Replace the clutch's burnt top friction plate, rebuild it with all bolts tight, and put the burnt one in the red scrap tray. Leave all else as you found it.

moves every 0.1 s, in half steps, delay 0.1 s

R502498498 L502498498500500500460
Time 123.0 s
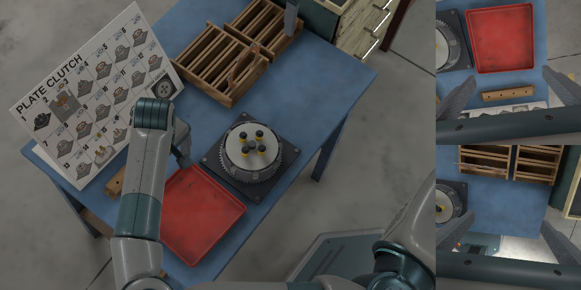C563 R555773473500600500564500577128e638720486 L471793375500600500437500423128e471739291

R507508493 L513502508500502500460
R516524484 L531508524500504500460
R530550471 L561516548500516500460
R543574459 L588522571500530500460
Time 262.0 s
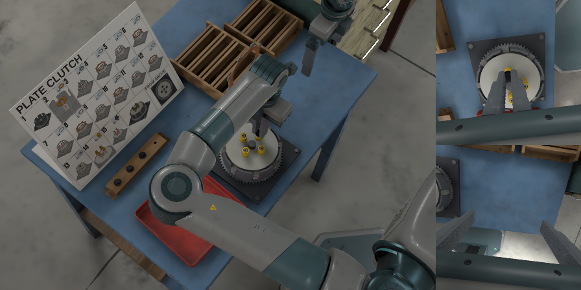C563 R568797460500600500564500577128e647729491 L528818415500600500585500448011e481748344

L500498496500366500497
L500498496500366500497
L500498496500368500500
L500498496500368500500e504482500
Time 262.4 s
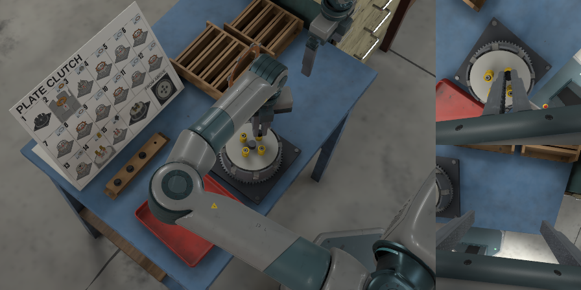C563 R568797460500600500564500577128e647729491 L528818415500600500597500524011e481746344

L500498496500368500500
L500498496500366500500
L500498498500366500500
L500498498498366500500
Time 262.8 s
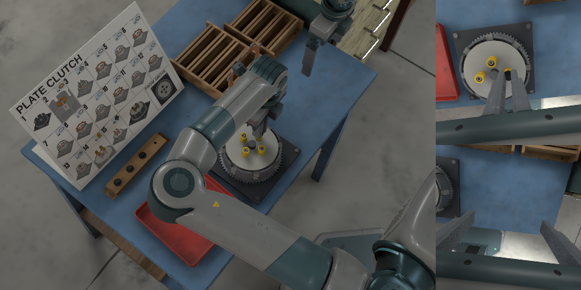C563 R568797460500600500564500577128e647729491 L528818415500600500552499585011e482743343

L500498498498366500500
L500498498500368500500e507480505
L500498498500374500500
L500498498500412500500
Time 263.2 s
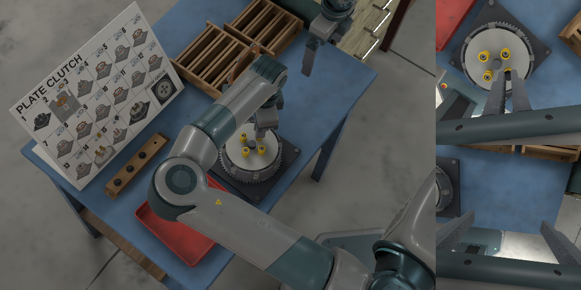C563 R568797459500600500564500577128e647729491 L528818415500600500476500597011e483740344

L500498498500452500497
hold
hold
hold
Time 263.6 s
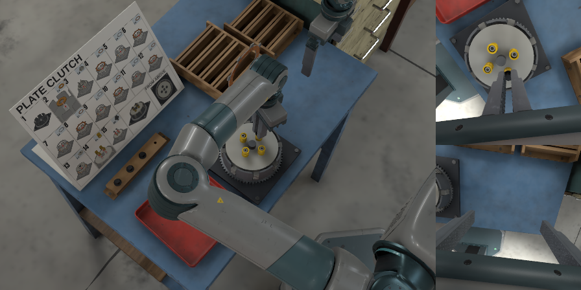C563 R568797460500600500564500577128e647729491 L528818415500600500448500586011e483738344

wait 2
L500498498500514500510
L500498498500532500507
L500498498500570500500
L500498496500604500500
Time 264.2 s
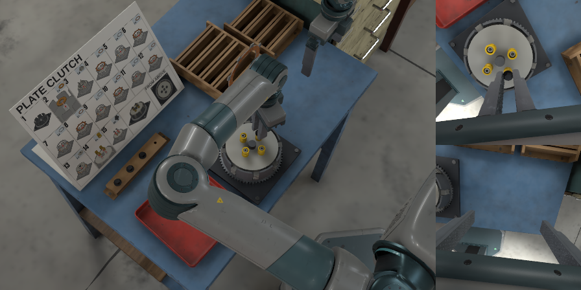C563 R568797460500600500564500577128e647729491 L528818415500600500458500591018e483738344

L500500496500630500500
L500500496502638500500e496518500
L500498498502640500500
L500498498502640500500
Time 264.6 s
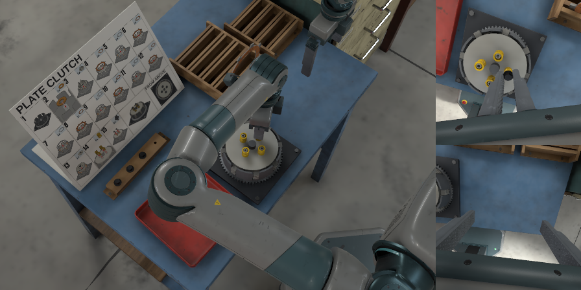C563 R568797460500600500564500577128e647729491 L528818415500600500530500595018e482741344

L500498496500642500500
L500500498500642500500
L500498496500642500500
L500498498500640500500
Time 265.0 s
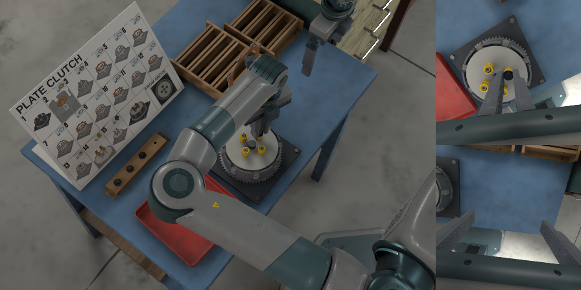C563 R568797460500600500564500577128e647729491 L528818415500600500591500542018e482744344

L500498498500640500500
L500500498500640500500e498516502
L500498498500640500500
L500498496500640500500
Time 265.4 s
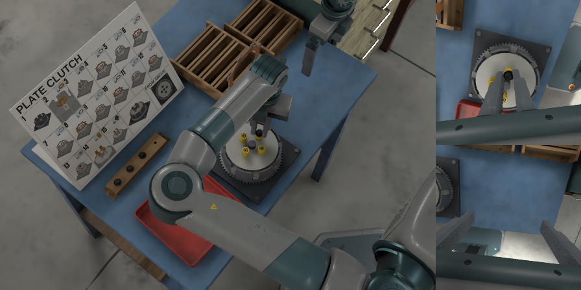C563 R568797460500600500564500577128e647729491 L528818415500600500592500461018e481748344

L500498496500640500500
L500500498500642500500
L500498498500642498500
L500498498500642500500e500512502
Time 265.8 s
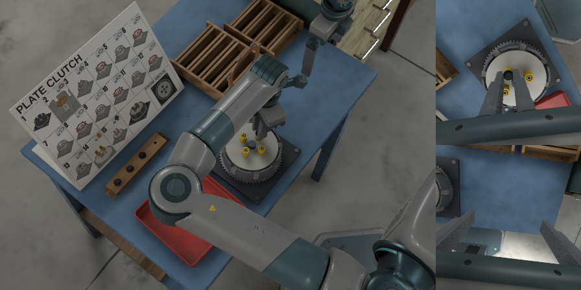C563 R568797460500600500564500577128e647729491 L528818415499600500533500406018e481750344

L500498496500640500500
L500498498500640500500
L502498498500640500500
L500498498500640500500
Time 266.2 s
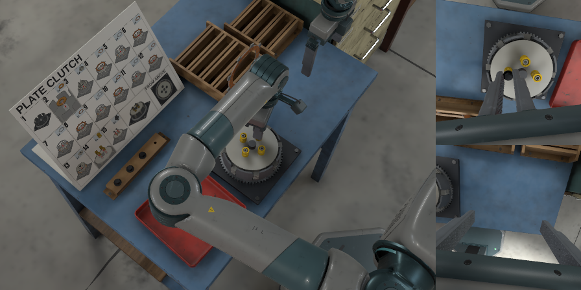C563 R568797460500600500564500577128e647729491 L528818415500600500453500412018e481752344

L500498498500640500500e498508498
L500500496500636500500
L500498498500608500500
L500498498500574500500
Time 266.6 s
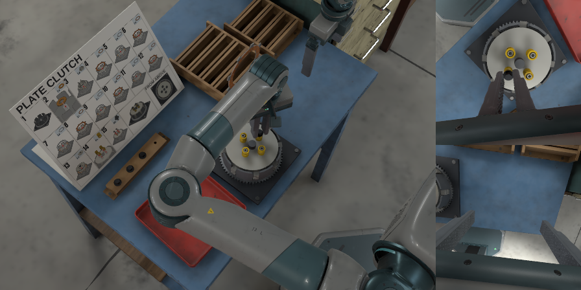C563 R568797460500600500564500577128e647730491 L528818415500600500403500474018e481753344

L500498498500538500500
L500500496500514500482
L500498496500492500500
L500498496500470500500
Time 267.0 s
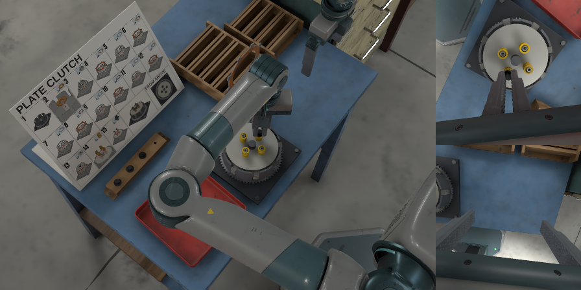C563 R568797460500600500564500577128e647730491 L528818415500600500400500498011e481754345

L500498498500434500500
L500498498500400500500
L500498498500376500500
L500498496500368500500e500486498
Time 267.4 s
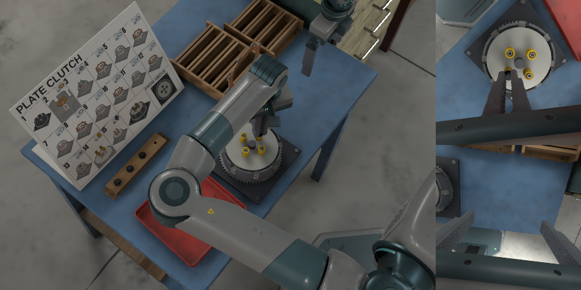C563 R568797459500600500564500577128e647730491 L528818415500600500409500458011e481754344

L500498496500366500500
L500498496500366500500
L500498496500366500500
L500498498500366500500
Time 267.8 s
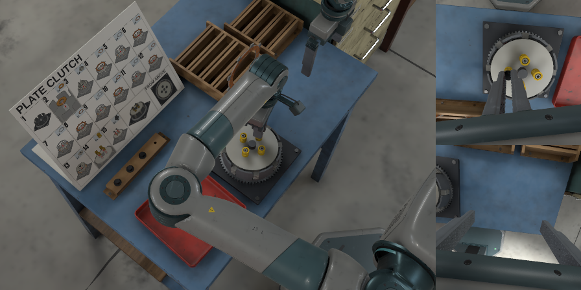C563 R568797460500600500564500577128e647730491 L528818415500600500466500406011e481751344

L500498498500366500500
L500498498500366500500
L500498498500366500500
L500498498500366500500e502484500
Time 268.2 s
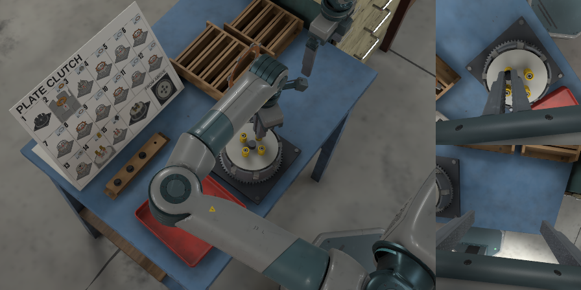C563 R568797459500600500564500577128e647730491 L528818415500600500543500410011e481750344

L500498498500366500500
L500498498500366500500
L500498498500366500500
L500498498500366500500
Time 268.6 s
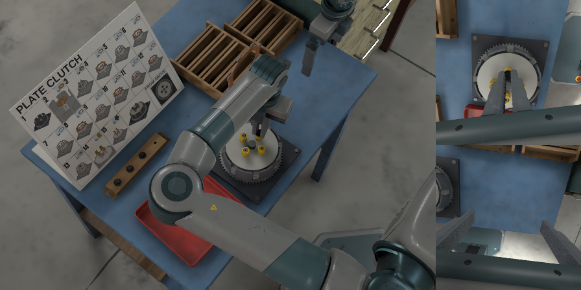C563 R568797459500600500564500577128e647729491 L528818415500600500594500467011e481747344

L500498498500366500500
L500496498500366500500
L500496498500366500500e504480500
L500496498500366500500
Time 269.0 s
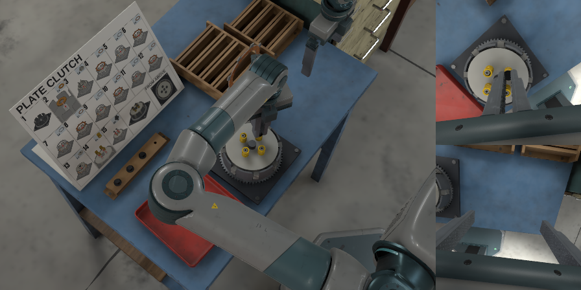C563 R568797460500600500564500577128e647730491 L528818415500600500590500544011e482745344

L500494498500366500500
L500494498500374500500
L500494498500410500500
hold
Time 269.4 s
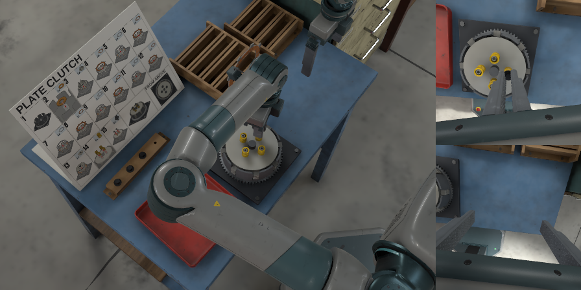C563 R568797460500600500564500577128e647729491 L528817415501600500534500594011e482742343

hold
hold
hold
L500484496
L496470498
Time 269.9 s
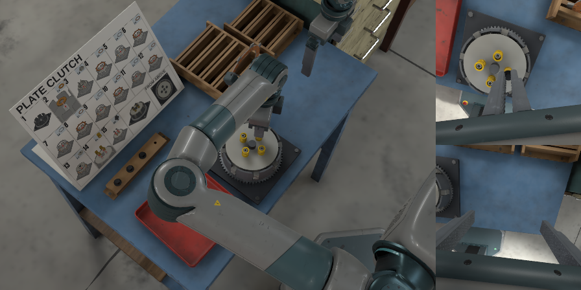C563 R568797460500600500564500577128e647729491 L528817415501600500522500598011e482741344

L480456498500510500500
L456452501500522500500
L415462500500540500500
L379476503500554500500
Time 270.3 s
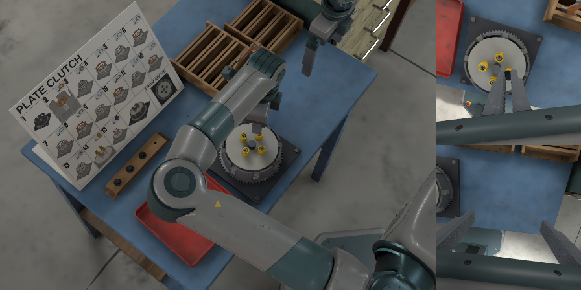C563 R568797460500600500564500577128e647729491 L526813415500600500525500597011e482738342

L357494503500564500500
L350506504500570502500
L350518504502570502500
L350526504502570502500e486534480
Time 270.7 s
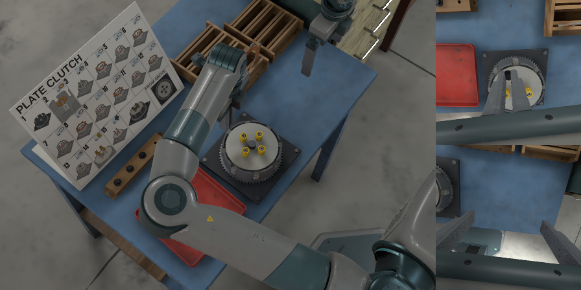C563 R568797459500600500564500577128e647730491 L503809416501600499558500581011e478742335

L352538504502568502500e491536493
L354548504502568502500
L362562505502566502500
L375574503502560502500
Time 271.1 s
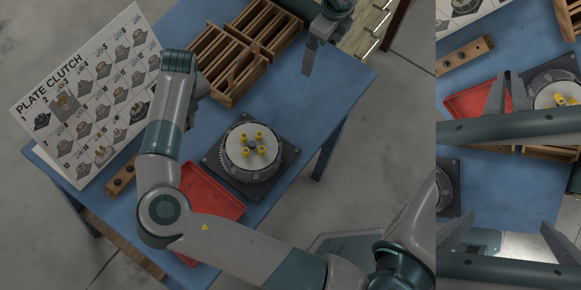C563 R568797459500600500564500577128e647730491 L478815417501600499586499552011e476747332

L405582502502546502500
L437578500501530504500
L468558500501516504500
L488534501
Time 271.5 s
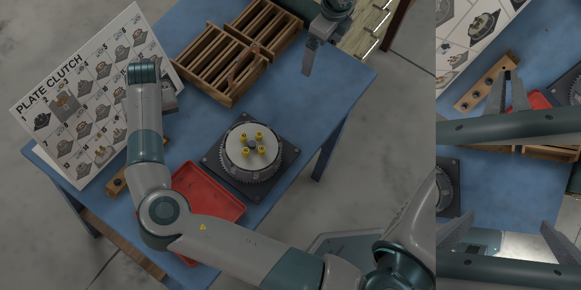C563 R568797459500600500564500577128e647730491 L460828418501600499597499525011e476756334

hold
L502504498
hold
hold
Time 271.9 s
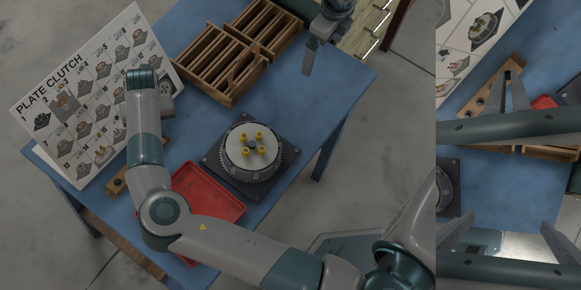C563 R568796459500600500564500577128e647730491 L458832418500600500598500522011e476759334

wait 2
L502500498
L502502498
L502506498
L502508498
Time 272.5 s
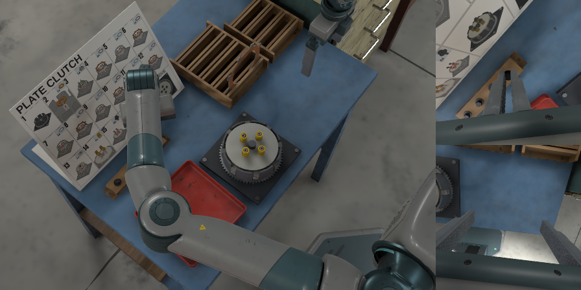C563 R568797459500600500564500577128e647730491 L458833418500600500598500522011e476759334

L500510498
L500510498
L500510498
L500510498
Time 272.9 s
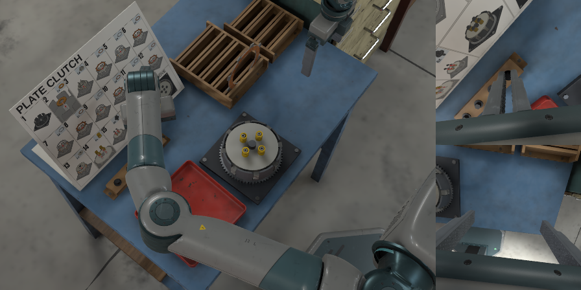C563 R568797459500600500564500577128e647730491 L458835418500600500598500522011e476760335

L500510496
L500510496
hold
L502502498
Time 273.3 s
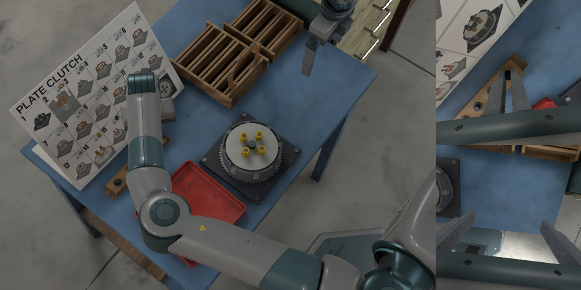C563 R568797459500600500564500577128e647730491 L458837418500600500598500522011e476761334

hold
hold
hold
L500500498500500500510
L500500498500500500508
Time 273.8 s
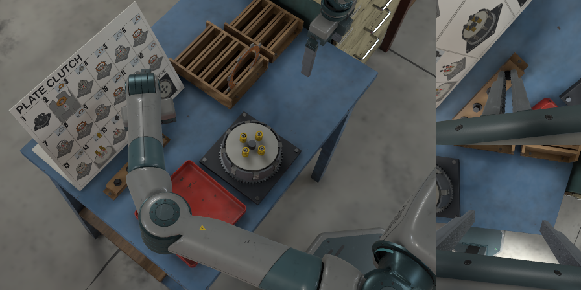C563 R568797459500600500564500577128e647730491 L458837418500600500598500522016e476761334

hold
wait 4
L502482498
L504464497
L515434496500496500500
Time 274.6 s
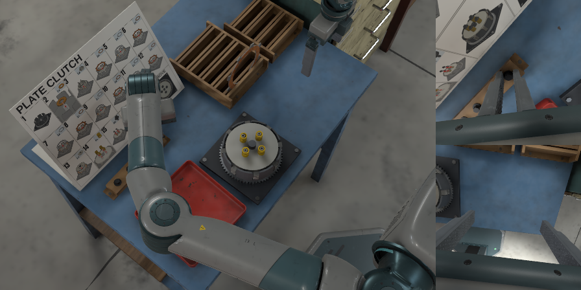C563 R568797459500600500564500577128e647730491 L458838418500600500598500522019e476761335

L531414492500492500500
L566406486500482500500
L599412480500474500508
L624428473500466500500e497450477
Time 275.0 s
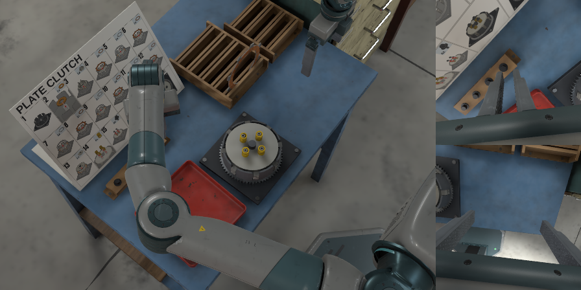C563 R568797459500600500564500577128e647730491 L463825417500600500597500526019e476754332

L637444470500462498500
L645460469500460498500
L649472470498460498500
L651482468498460498500
